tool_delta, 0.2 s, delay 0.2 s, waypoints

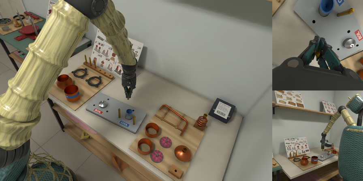R -9 790 728, -1 100 1, -100 -1 -4, 4. Base. Camera 913, 4 72 69, 100 -5 0

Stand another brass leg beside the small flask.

R534478519501500504496 B500500501
